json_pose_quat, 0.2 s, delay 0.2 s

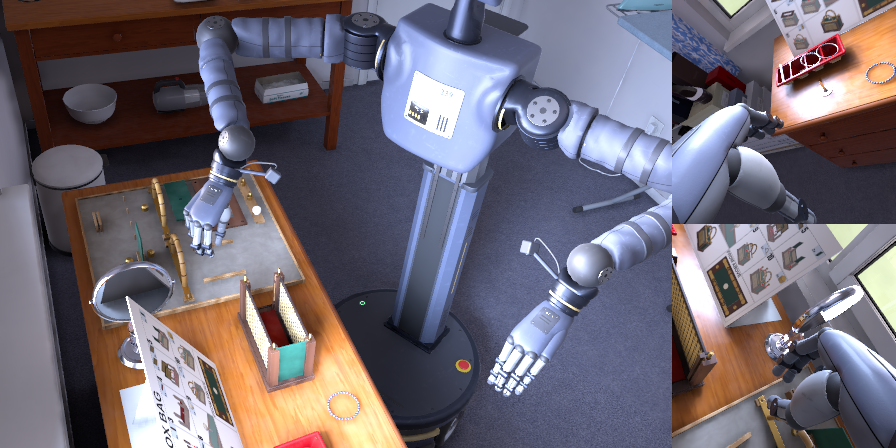R 570 -217 175, 3 1 -100, 99 15 4, 22, tips 15 28 124, 24 65 125, 7 65 126, -10 40 66, -22 39 59. L 460 419 223, 0 0 -100, -99 17 0, 96, tips 15 12 123, 21 -106 124, 4 -106 125, -13 -107 122, -28 -104 102. Base. Camera 1311 552 1202, -63 -40 -67, -60 79 9
{"right": {"position": [0.570, -0.217, 0.175], "rotation": [0.010, 0.653, 0.757, 0.015], "gripper": 0.022, "thumb": [0.015, 0.028, 0.124], "index": [0.024, 0.065, 0.125], "middle": [0.007, 0.065, 0.126], "ring": [-0.010, 0.040, 0.066], "little": [-0.022, 0.039, 0.059]}, "left": {"position": [0.460, 0.419, 0.223], "rotation": [0.001, -0.644, 0.765, -0.001], "gripper": 0.096, "thumb": [0.015, 0.012, 0.123], "index": [0.021, -0.106, 0.124], "middle": [0.004, -0.106, 0.125], "ring": [-0.013, -0.107, 0.122], "little": [-0.028, -0.104, 0.102]}, "base": [0.000, 0.000, 0.000]}

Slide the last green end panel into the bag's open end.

{"right": {"position": [0.576, -0.318, 0.172], "rotation": [0.005, 0.794, 0.608, 0.004], "thumb": [0.015, 0.029, 0.124], "ring": [-0.010, 0.041, 0.066]}, "left": {"position": [0.461, 0.419, 0.223]}}
